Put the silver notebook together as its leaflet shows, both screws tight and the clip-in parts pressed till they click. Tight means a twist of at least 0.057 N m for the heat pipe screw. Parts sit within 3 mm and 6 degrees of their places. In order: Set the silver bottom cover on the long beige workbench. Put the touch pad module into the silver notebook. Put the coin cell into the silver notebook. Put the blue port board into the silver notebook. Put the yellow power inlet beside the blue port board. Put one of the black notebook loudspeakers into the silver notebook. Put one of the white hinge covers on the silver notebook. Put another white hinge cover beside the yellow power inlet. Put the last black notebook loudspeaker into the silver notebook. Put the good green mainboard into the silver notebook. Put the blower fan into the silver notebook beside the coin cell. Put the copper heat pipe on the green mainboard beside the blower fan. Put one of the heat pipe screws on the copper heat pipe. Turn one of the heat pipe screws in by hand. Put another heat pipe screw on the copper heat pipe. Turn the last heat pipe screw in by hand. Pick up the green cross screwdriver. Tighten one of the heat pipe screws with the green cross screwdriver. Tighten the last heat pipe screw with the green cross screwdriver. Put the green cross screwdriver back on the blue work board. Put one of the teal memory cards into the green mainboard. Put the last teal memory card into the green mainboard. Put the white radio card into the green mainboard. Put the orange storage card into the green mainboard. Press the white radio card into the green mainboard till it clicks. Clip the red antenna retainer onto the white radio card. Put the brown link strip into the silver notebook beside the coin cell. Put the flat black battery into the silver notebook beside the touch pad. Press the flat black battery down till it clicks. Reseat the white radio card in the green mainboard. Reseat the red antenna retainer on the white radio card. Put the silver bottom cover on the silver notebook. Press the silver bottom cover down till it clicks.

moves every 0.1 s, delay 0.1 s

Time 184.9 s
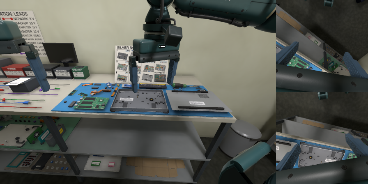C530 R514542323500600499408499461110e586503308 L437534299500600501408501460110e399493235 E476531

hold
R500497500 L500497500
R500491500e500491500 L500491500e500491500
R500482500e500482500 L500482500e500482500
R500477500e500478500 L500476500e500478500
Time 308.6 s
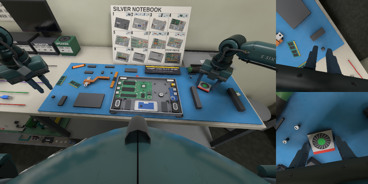C551 R587610341501600499579499439063e624542277 L409591322501600501418501443021e371535257 E500552

R500500500501500500480
hold
R500500500500500500500
hold
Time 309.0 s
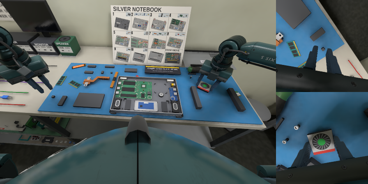C551 R587610341501600500579499439055e624542277 L409591322501600501418501443021e371535257 E500552

R500498500
R500493500
R499485500
R496476500e500489500 Le500501500
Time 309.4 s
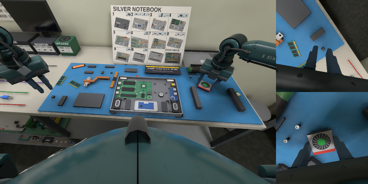C551 R587606341501600500579499439055e624541277 L409591322501600501418501443021e371535257 E500552

R492472500500498500500
R489479499499486500500
R488490499499474500500
R487496499500468500500 L500500500
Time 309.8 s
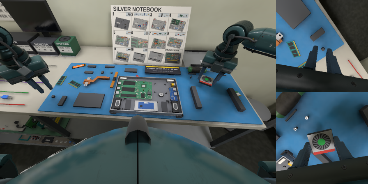C551 R582597341501600500590499457055e623538278 L409591322501600501418501443021e371535257 E500552

R486498499500466500500
R485499499499466500500
R483500499499466501500
R482500499500465501500
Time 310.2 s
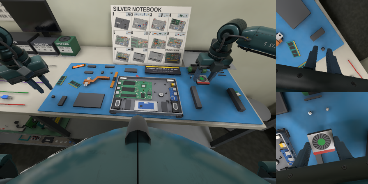C551 R576597340500600500600500507055e621538281 L409591322501600501418501443021e371535257 E500552

R482500499500466500500e494496507
R482500499500466500500
R482499499500466500500
R482500498499465500500
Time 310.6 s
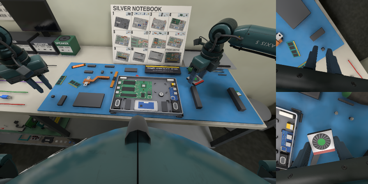C551 R568596340500600500583500556055e618537285 L409590322501600501418501443021e371535257 E500552

R482501498499465500500
R482500499500466501500
R483500499500466501500
R482500498500465500500
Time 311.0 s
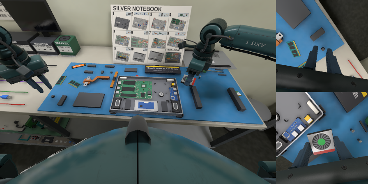C551 R560596339499600500543501590055e615537288 L409590322501600501418501443021e371535257 E500552

R482500498500466500500
R482500499500466500500e489497510
R482500499500465500500
R482499499500465500500
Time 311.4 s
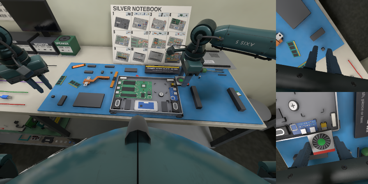C551 R552597339500600500491500600055e611537292 L409590322501600501418501443021e371535257 E500552

R481500498500466500500
R482500498500466500500
R482500499500466500500
R482500499500466500500
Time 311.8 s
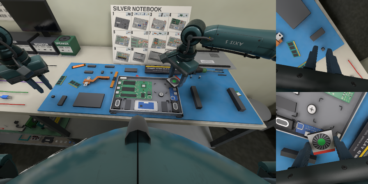C551 R544597338500600500442500582055e606538296 L409590322501600501418501443021e371535257 E500552

R482500499500466500500
R484500499500465500500
R485500499500465500500
R487500499500466500500e492498505
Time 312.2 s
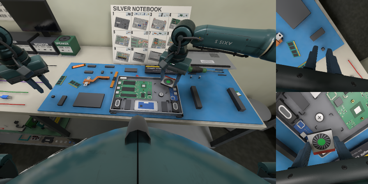C551 R537597338500600500412500547055e602538299 L409590322501600501418501443021e371535257 E500552

R489501499500468500500e492499505
R488505499500478500500e493501504
R487510498500490500500 Le501498501
R492507499
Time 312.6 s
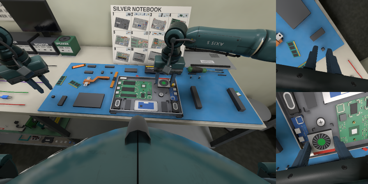C551 R531599337500600499400500509055e597538302 L409590322500600501418501443021e371535257 E500552

hold
R500500500500500501500
hold
hold
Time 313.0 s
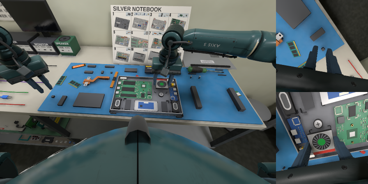C551 R531600337499600500400499508055e597539302 L409590322501600501418501443021e371534257 E500552

R500507501
R500514501501500500500
R500515501
R500511501
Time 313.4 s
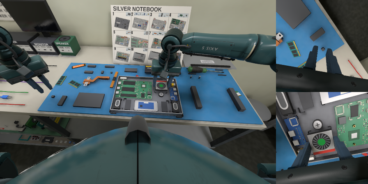C551 R531604338499600500400499508055e597540302 L409590322501600501418501443021e371534257 E500552

R500507500
R500505500
R500505500
R500505499
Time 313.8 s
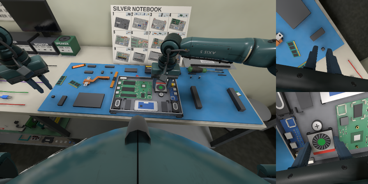C551 R531607338499600501400499508055e596542302 L409590322501600501418501443021e371534257 E500552

R500506499
R500507499
R500509499
R500511498
hold
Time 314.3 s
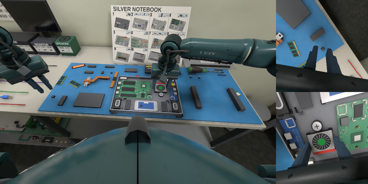C551 R531607338499600501400499509055e596542302 L409590322501600501418501443021e371534257 E500552

R500511498
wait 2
R500508498
R500505498
R500503499
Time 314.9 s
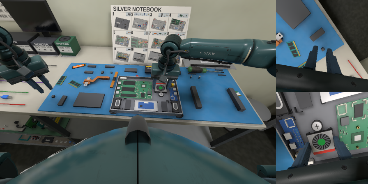C551 R531607338499600501400499509055e596542302 L409590322501600501418501443021e371534257 E500552

R500501499500499500510
R500500499500499500505
hold
R500500500
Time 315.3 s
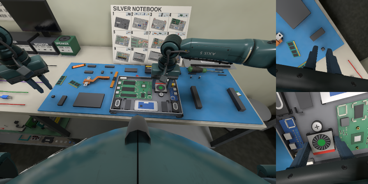C551 R531607338499600501400499508060e597542302 L409590322501600501418501443021e371534257 E500552

R500499500 L502501502500498500497
R500493500 L510502509500492500500
R501486500 L519504518500484500500
R505479499 L528506526500477500500
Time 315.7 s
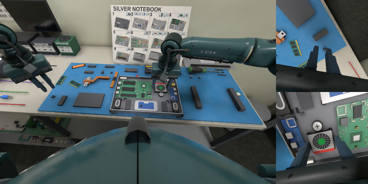C551 R531604338499600501400499508060e597541302 L414591326501600501426501433018e373533262 E500552

R513475497500502500500 L535508532500472500500
R528480493499507500500 L539508536500468500500
R543488490499512500500 L541508537500466500500
R550493488499513500500 L537508533501467500500
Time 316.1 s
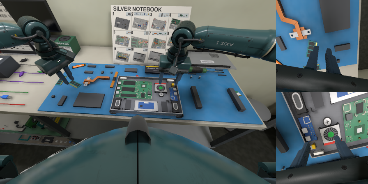C551 R543596335499600501402499518060e607537295 L430595341501600500464500407018e384532282 E500552

R553494487499513500500 L531508527501469500500
R554494487500514500500 L522511520501480500500e521501522
R554495487500513499500 L514513513e514500513
R554495487499513499500e527498461 L506509506e506502506
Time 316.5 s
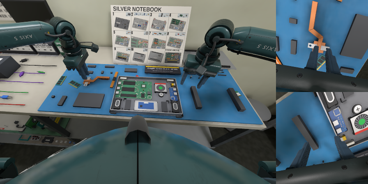C551 R566593329499600501407499537060e623537279 L441599350500600501494501400018e393532292 E500551

R553495487499513500500
R547495488499512500500
R541496490499510499500
R533497493499508499500
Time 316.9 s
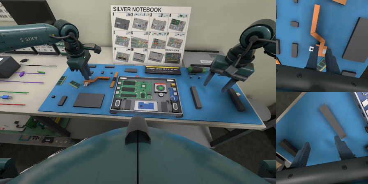C551 R585592324499600500414499552060e630537266 L441600351501600501493501400018e394533293 E500551

R525498494500506499500
R514499497500503500500
R505499499
hold
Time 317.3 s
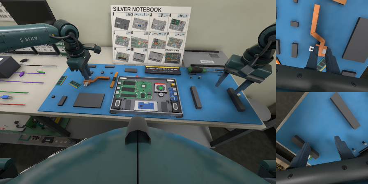C551 R594591322499600499418500558060e633538258 L441600351501600501493501400018e394533293 E500552

hold
hold
L499508500
L499516501500499500500
L500516501
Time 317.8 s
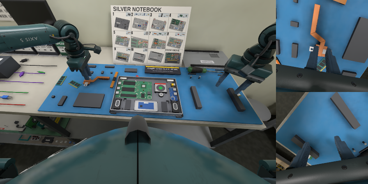C551 R594591322499600499418500558060e633538258 L441603351501600501493501400018e394534293 E500552

L500512500
L500508499
L500505500
hold
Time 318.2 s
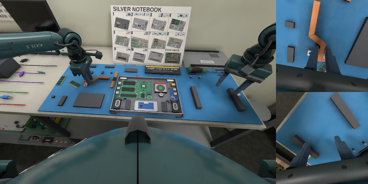C551 R594591322499600499418500558060e633538258 L441607351501600501494501400018e394536293 E500552

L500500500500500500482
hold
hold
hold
